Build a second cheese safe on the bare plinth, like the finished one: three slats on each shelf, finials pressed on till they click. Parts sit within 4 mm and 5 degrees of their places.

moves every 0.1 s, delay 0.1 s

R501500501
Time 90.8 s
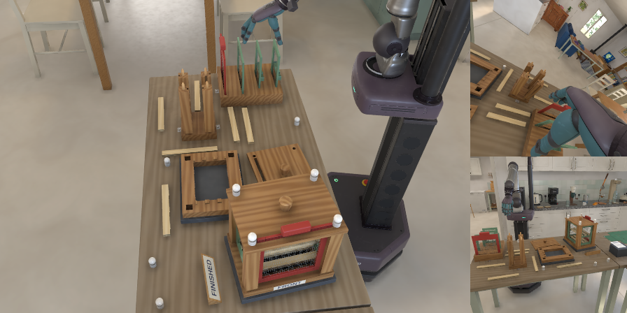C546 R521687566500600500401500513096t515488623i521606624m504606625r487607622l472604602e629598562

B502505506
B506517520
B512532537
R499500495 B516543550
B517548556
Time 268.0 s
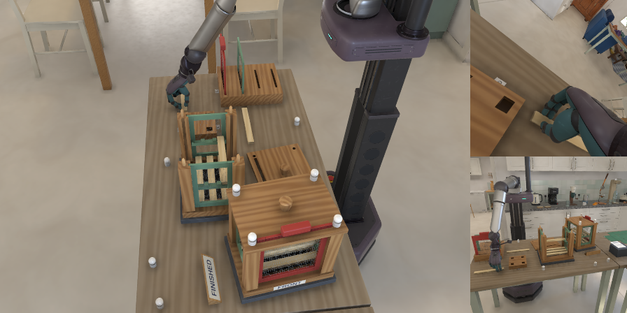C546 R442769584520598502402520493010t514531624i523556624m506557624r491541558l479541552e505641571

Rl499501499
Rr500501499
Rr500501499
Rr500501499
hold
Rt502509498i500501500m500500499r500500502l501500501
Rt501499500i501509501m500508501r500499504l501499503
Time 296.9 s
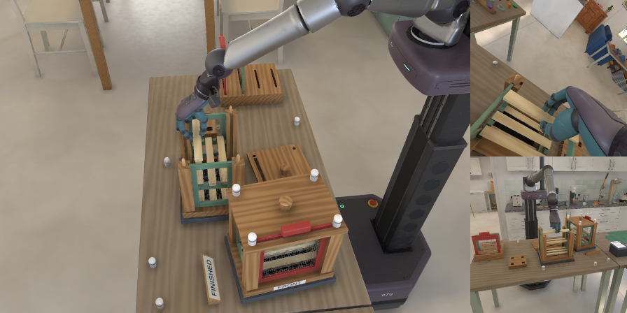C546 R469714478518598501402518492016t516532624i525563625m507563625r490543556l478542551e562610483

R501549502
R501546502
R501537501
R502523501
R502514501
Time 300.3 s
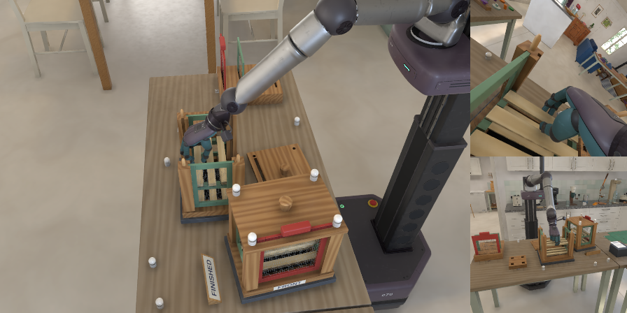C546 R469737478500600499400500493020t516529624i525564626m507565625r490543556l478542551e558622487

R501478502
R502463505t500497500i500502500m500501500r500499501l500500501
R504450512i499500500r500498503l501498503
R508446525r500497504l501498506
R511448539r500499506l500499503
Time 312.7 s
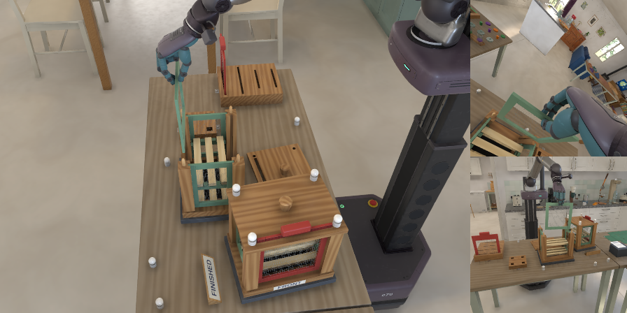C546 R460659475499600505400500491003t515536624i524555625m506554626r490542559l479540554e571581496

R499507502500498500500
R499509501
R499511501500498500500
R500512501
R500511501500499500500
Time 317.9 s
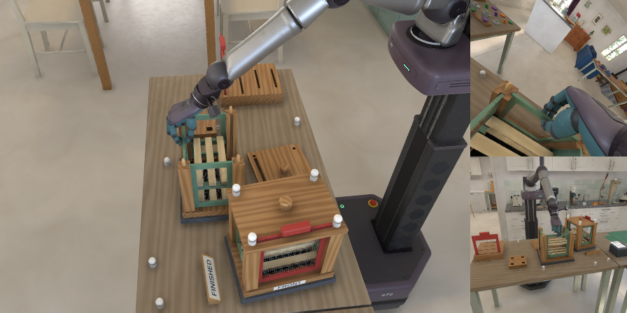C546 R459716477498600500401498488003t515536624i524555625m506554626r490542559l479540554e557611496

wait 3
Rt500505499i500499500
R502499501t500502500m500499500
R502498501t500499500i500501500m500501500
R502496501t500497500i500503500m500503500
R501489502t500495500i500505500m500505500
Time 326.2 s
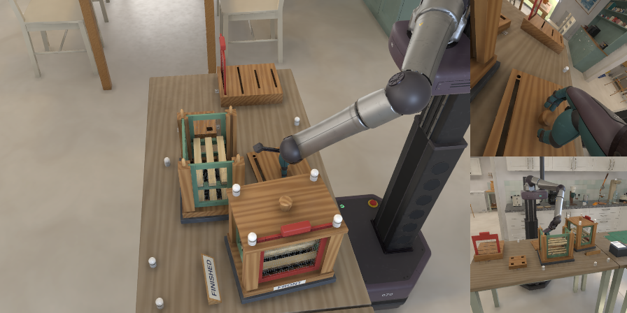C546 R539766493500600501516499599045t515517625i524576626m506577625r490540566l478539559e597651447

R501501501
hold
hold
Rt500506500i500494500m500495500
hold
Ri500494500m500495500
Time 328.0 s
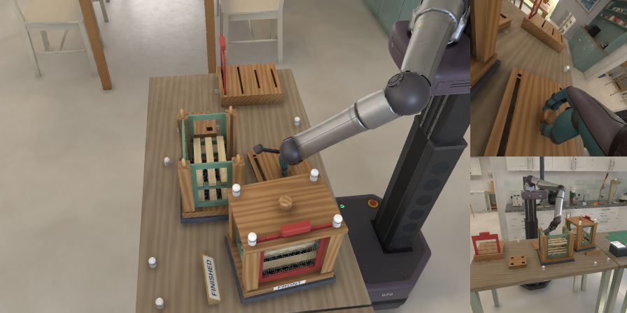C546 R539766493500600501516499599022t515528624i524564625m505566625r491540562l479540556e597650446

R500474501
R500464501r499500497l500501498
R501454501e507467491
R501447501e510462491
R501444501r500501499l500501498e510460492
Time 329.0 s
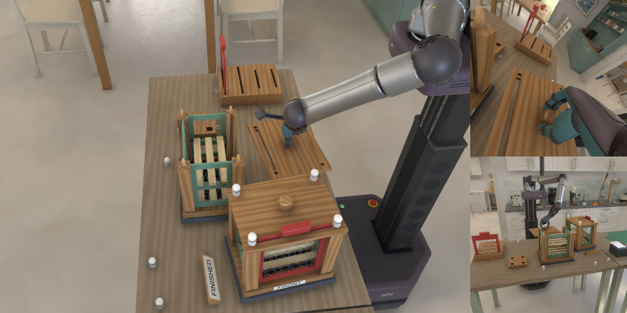C546 R539728493499600501516500599022t515528624i524564625m505566625r490541557l478542551e604620441

R501431501r500502499
R501434501
R501454501
R501476502
hold
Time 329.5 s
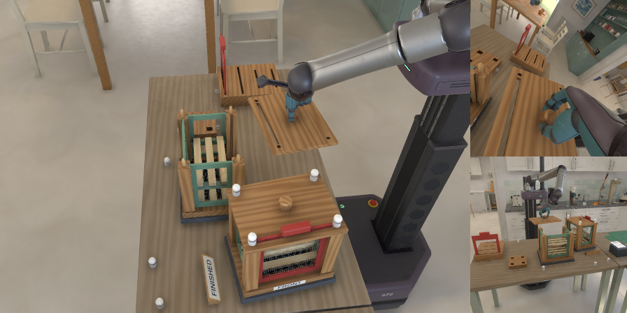C546 R539702493499600500516500599022t515528624i524564625m505566625r490543556l478542551e610604443

R500498501
hold
R500495501500499500500
R497477500500494500500
R493459499500488500500e515477504
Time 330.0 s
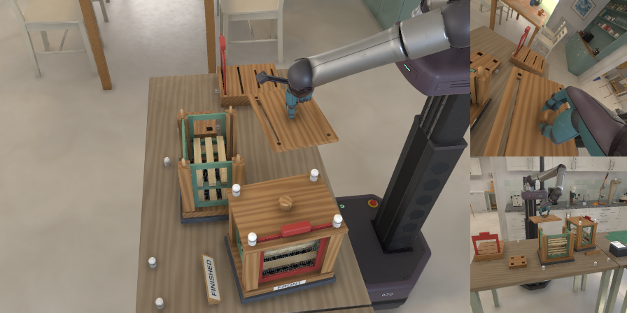C546 R539701493500600501516499599022t515528624i524564625m505566625r490543556l478542551e611602443

R489455498499482500500
R486463498500479500500
R484475498500477500500
R484482498500477500500
R484488497500476500500
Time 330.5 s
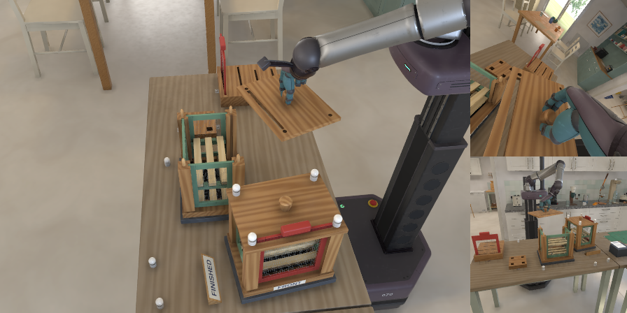C546 R533686492500600500487500599022t515528624i524564625m505566625r490543556l478542551e616592446

R484491497500476500500
R485495497500476500500
R485496498500477500500
R484498498500477501500
R484498498500477501500
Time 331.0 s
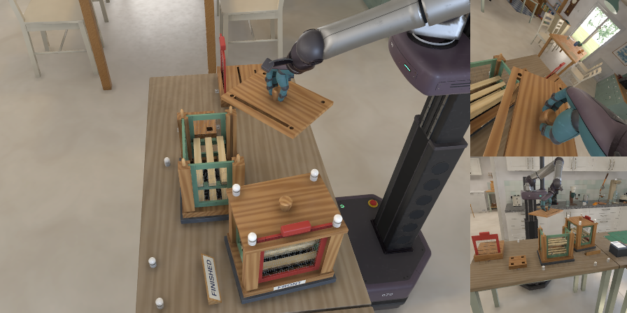C546 R526684490500600500453500588022t515528624i524564625m505566625r490543556l478542551e615586450

R485499497500477500500
R485499497500477500500
R484499497500476500500
R484499498500476501500
R484498498500476501500
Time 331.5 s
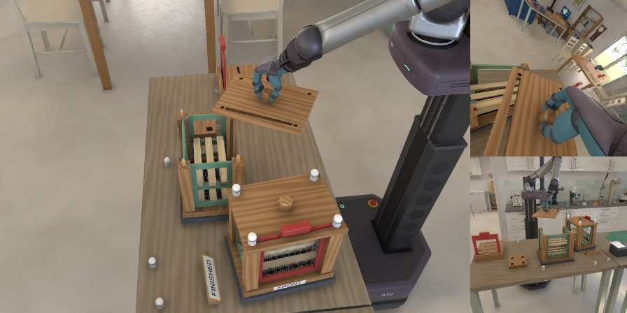C546 R518684488500600501425500566022t515528624i524564625m505566625r490543556l478542551e609579457

R485498498499477500500
R485498497499477500500
R484499497500477500500
R484499497500477500500
R484499497500477500500
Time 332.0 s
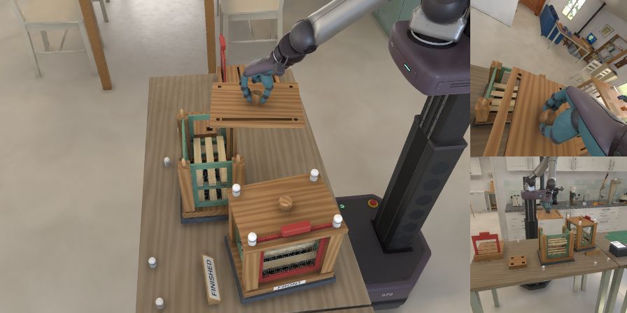C546 R511685487500600501407500536022t515528624i524564625m505566625r490543556l478542551e599571471

R485498498499476500500
R485498498499476501500
R484497498499476501500
R484498497499477500500
R484498497499477500500
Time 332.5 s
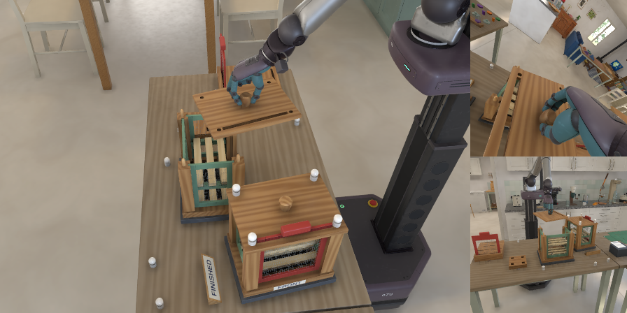C546 R504685485500600501400500500022t515528624i524564625m505566625r490543556l478542551e587566493

R484498497499477500500
R484498497499477501500
R485498497499476500500
R485498497499476500500
R484498498499476500500
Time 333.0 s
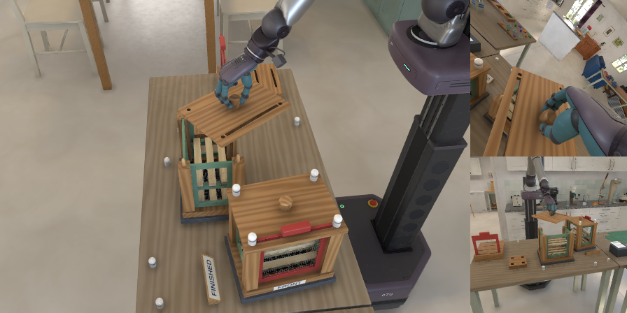C546 R496686483500600501406501465022t515528624i524564625m505566625r490543556l478542551e576569520

R484498498499477500500
R484499497499477500500t502521493i497487496m501490496
R485498496499477500500
R485498496499477500500
R485498497499477501500
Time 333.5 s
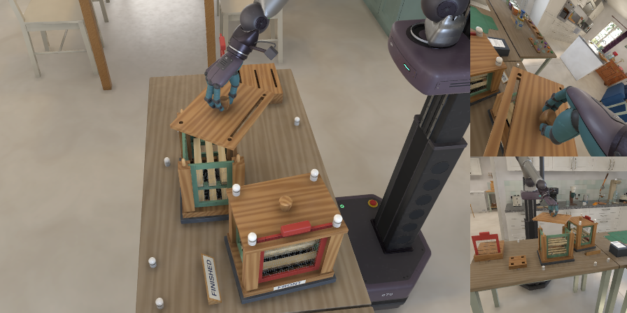C546 R489686482501600501424501435022t514528624i524563625m506566625r490543556l478542551e567584543

R484499497499476501500
R485500497499476500500
R485502497500477500500
R485508497500478500500
R487515496500479500500
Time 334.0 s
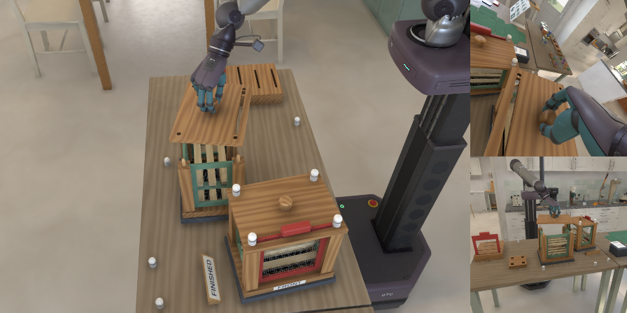C546 R481687481500600500452500412022t514528624i524563625m507566625r490543556l478542551e560603550

R491522497500485500500
R496524498500491500500
R499519500
R501511501499499501500
R501505501
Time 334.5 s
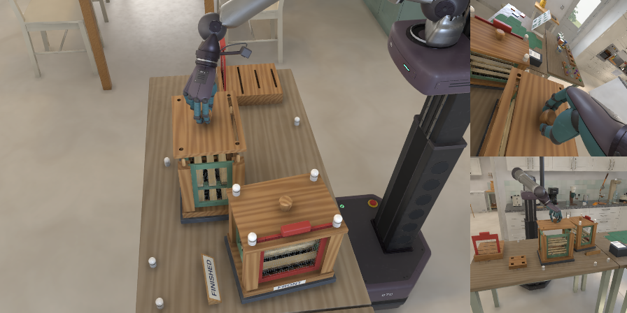C546 R478696480501600500468501405022t514528624i524563625m507566625r490543556l478542551e556615547

R501502500
hold
hold
hold
hold
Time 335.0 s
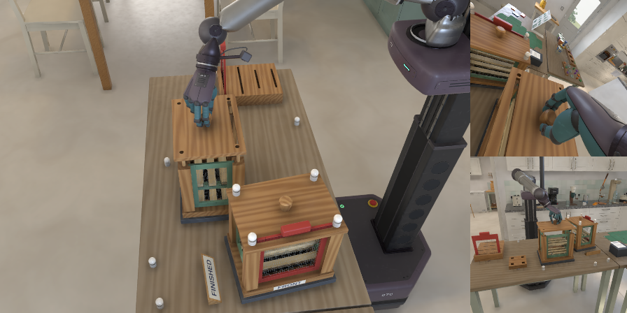C546 R477698479500600500468500405022t514528624i524563625m507566625r490543556l478542551e556616548

hold
hold
R502497500
hold
Rt504522493i498488496m500490497
R502498501
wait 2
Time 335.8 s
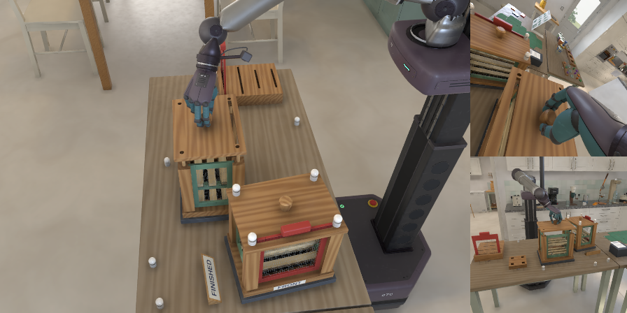C546 R478697479500600500468500405022t515528624i524563625m507566625r490543556l478542551e556615548

R502499500500501501500
R503501500500501503500
R503502500
R503502500500501502500
R502502501
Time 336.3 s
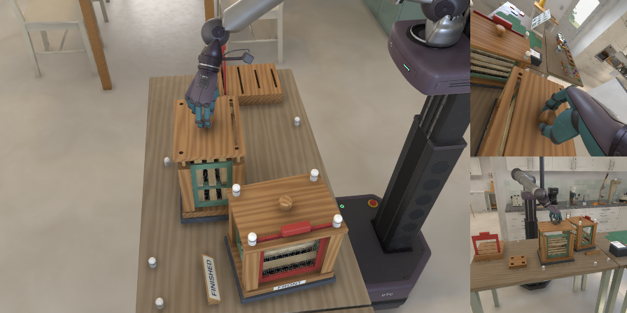C546 R478699479498600500467499406022t515528624i524563625m507566625r490543556l478542551e556615549

R502503500
R501504501
R501505500
R501507501
R501509500
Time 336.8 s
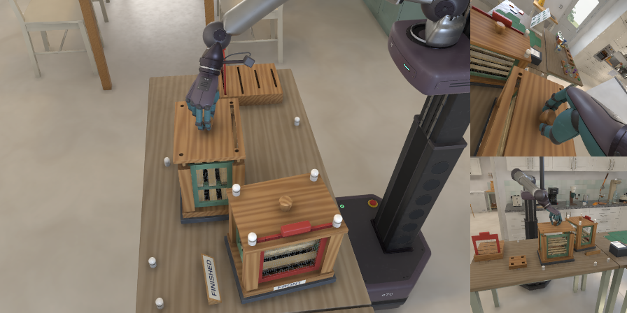C546 R478701479497600500466499406022t515528624i524563625m507566625r490543556l478542551e556616549

R501510501
R501510501
R501509501
R502509500
hold
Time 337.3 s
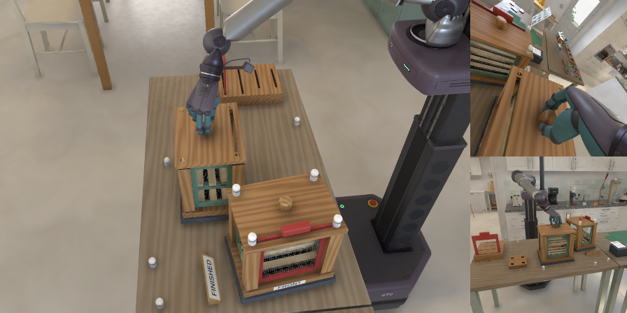C546 R478706479497600500467499406022t515528624i524563625m507566625r490543556l478542551e555620548

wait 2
R501499501t502517495i498491497m499492497
Rt501506499i499497499m500497499
R501498501t500499500i500501500m500501500
R501496501t500497500i500503500m501503500
R501488501t500495500i500505500m500505500
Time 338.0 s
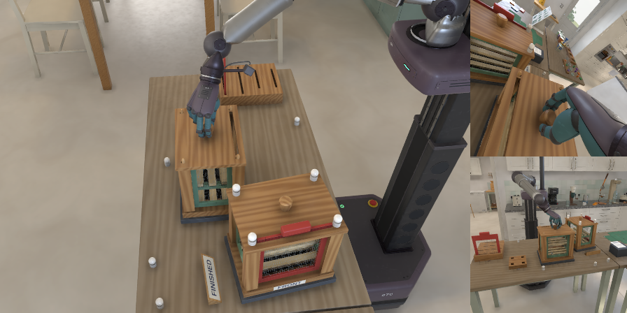C546 R478707479497600500467499406027t515525624i524566626m507568626r490543556l478542551e555620548

R501478501t500491500i500511500m500510500r500498504l500498504
R501463504500501500500t500492500i500512500m499507500r500499504l500499503
R502454511500503499500t500496500i500506500m499503500r500498507l501498506e509473509
R503457529500507499500l500500503e515471521
R505469548500511500500t500501500i500498500r500500504l500500503e520474532
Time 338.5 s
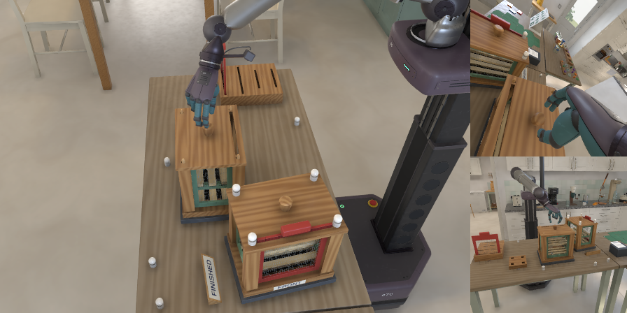C546 R478693483497600500463499407044t515517624i524577626m506576626r490541563l478540557e558610552

R505483563500515500500r500500502l500500502
R505493568499516500500r500500502
R505499569499517499500
R506502569500517499500r500500501l501500501
R506502569500517499500
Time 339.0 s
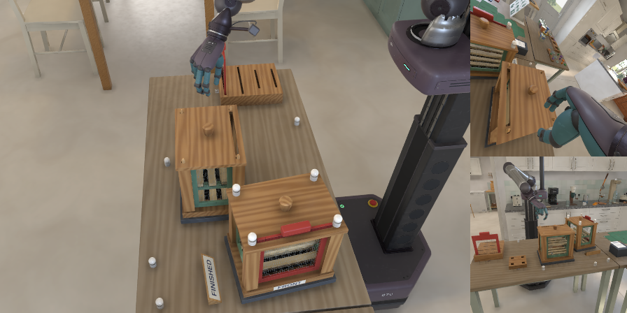C546 R480689512498600500442499418043t515518624i524575626m506575626r490541565l478540559e569602568

R506502569500517499500
R505502569500517500500l500499501
R505502569500516500500
R505502569500516500500
R505502569500517499500
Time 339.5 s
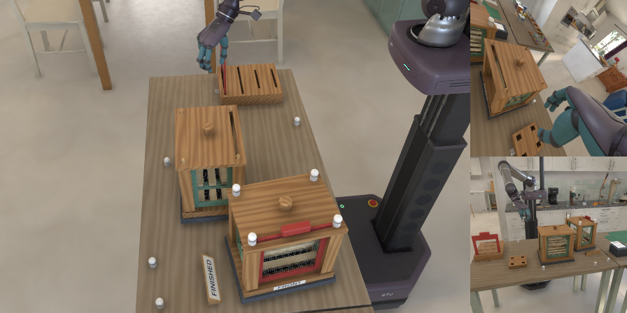C546 R483690542498600500424499436043t515518624i524575626m506575626r490541566l479539560e580600579

R505502569500517499500e519503520
R505502568500517500500
R506502569500517500500
R506502568500517500500
R506502568500517499500
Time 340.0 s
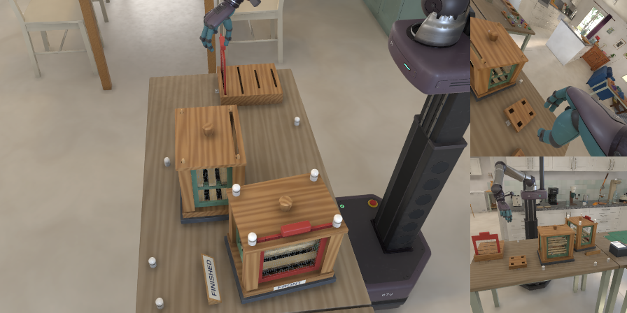C546 R485691573499600499409499458043t515518624i524575626m506575626r490541566l479539560e588601587

R505502568500517500500
R505503568501517500500
R505506567501516500500
R505512562501515500500
R505519555500513500500
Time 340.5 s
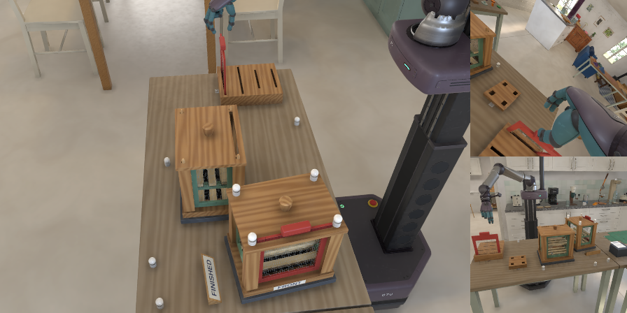C546 R487694602500600500402500481043t515518624i524575626m506575626r490541566l479539560e591605591

R504523539500510500500
R503524523
R502519508501503500500
R501512501
R501506499
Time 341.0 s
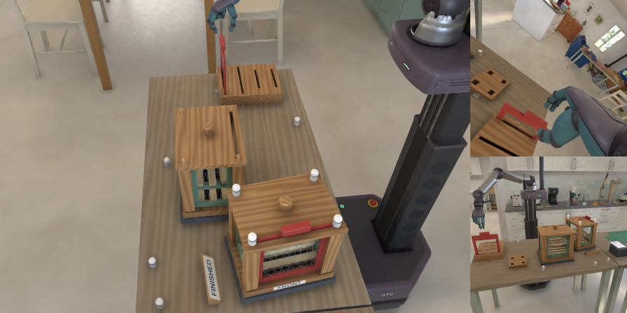C546 R488703613500600500400500491043t515518624i524575626m506575626r490541566l479539560e590613593

R501503499
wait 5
R501499498
hold
hold
hold
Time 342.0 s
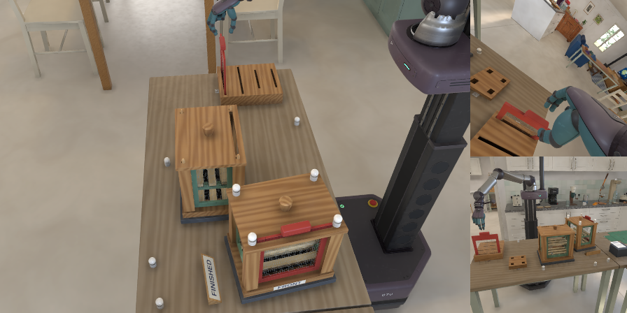C546 R487704613500600500400500491043t515518624i524575626m506575626r490541566l479539560e590614592

R501508497t500505500i500494500m500495500
R500517496500499500500
R500524496t500505500
R500524498t501504499i500498499m500497499l500500499
R501519498t501511498i499494499m500494498r500500498l500501498
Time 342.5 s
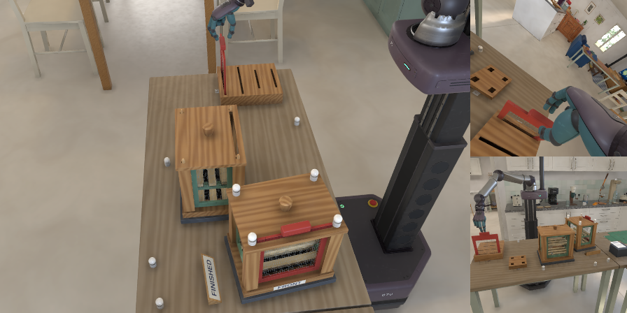C546 R487711612500600500401500490031t515523624i524569625m506570625r490541566l479539560e588619593

R501513499t500501500i500501500m501500500r500500501l500501500
R501506499t500498501m500502501l500500501
R501503499m500503501
Ri500501500
Rt500499500
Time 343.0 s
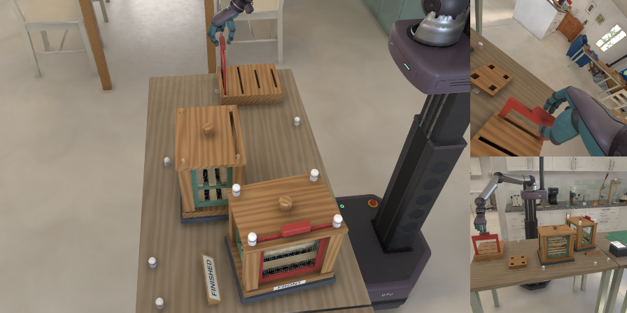C546 R487715612500600500401500490031t515524624i524570625m506570625r490541566l478539560e588622592

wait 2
Rt500505500i500496500m500495500
hold
Rt500505500i500496500m500495500
Rt500504500i500495500m500495500
Rt500504500m500495500
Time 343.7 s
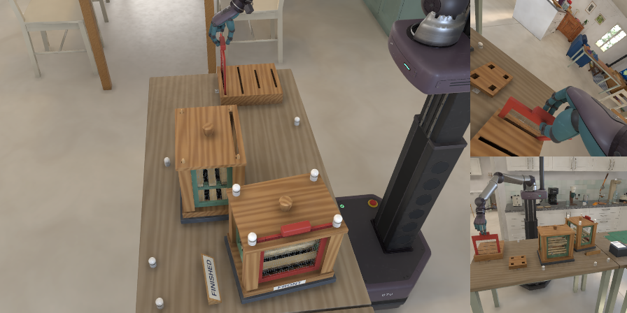C546 R487715612500600500401500490020t515530624i524565625m506564626r490541566l478539560e588622592

Rt500504500i500495500m500494500
Rt500499500i500495500m500500499
Rt500504499i500499500m500498499r500500499l501500499
Rt500507498r500500497l501500498
Ri500500499m500496499l501500497
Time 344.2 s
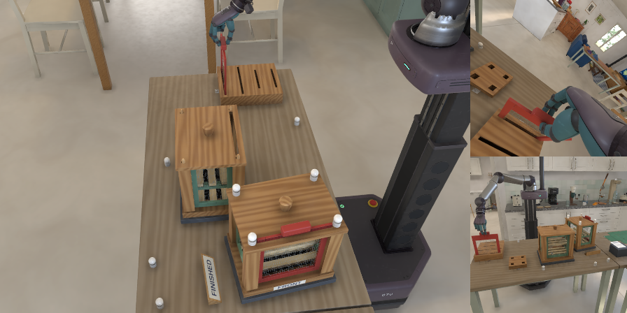C546 R487715612500600500401500490017t515530625i524562626m506562626r490541565l479539559e588622592

Ri499498499r500500497
Rr500500497l500500498
R501498499
R501495499
R501488499r499501499l500501499
R502479499
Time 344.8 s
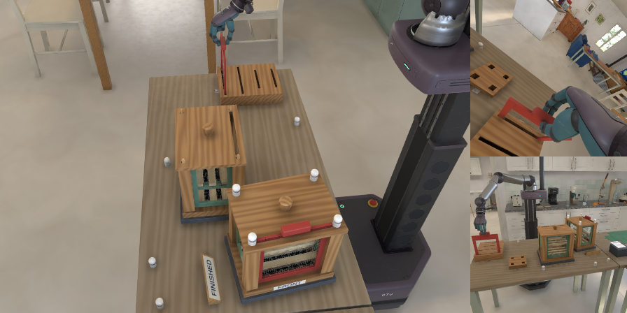C546 R487715612500600500401500490017t515530624i523562625m506562626r491541561l479539556e588621592

R502467498
R502456496
R502447492e508465497
R502441487
R503438480
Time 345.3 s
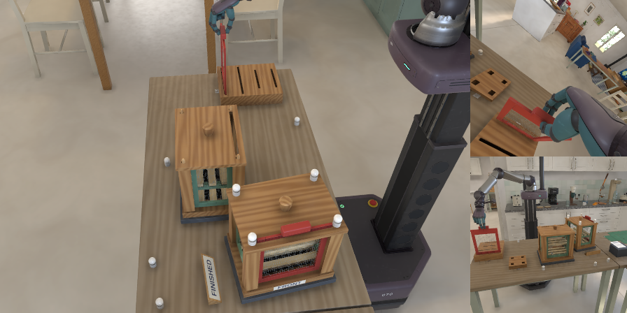C546 R487698611500600500400500490017t515530624i523562625m506562626r490541561l479540555e591607591

R503438473
R504442464
R505447457
R506452451
R506456447501500500500
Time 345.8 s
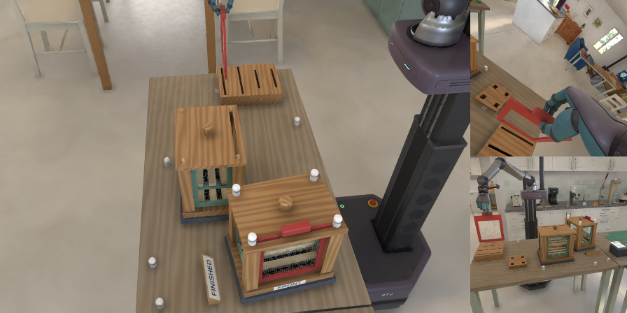C546 R488673597500600500400500490017t515530624i523562625m506562626r490541561l479540555e595586583

R506461443
R506465440
R506468437
R507471436
R507474435501500500500e505471462
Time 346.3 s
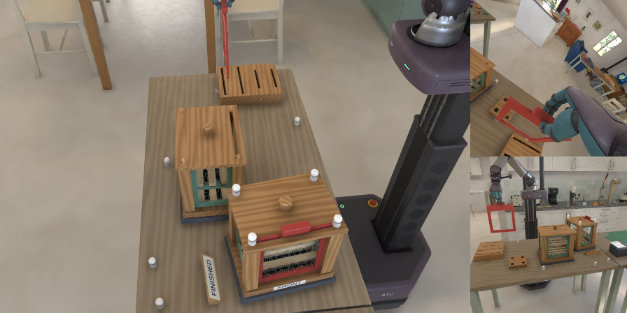C546 R490657572500600501400500490017t515530624i523562625m506562626r490541561l479540555e598568567

R507476435
R507478434
R507480434
R507481433
R507483433501500500500
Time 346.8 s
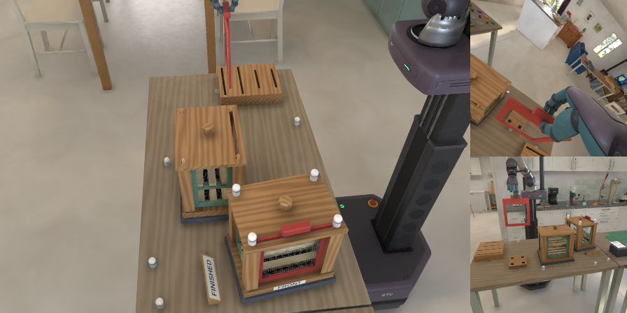C546 R492648543500600502400500490017t515530624i523562625m506562626r490541561l479540555e600558550

R507484433
R507485432
R507486433
R507487432501500500500
R507490433e497497470
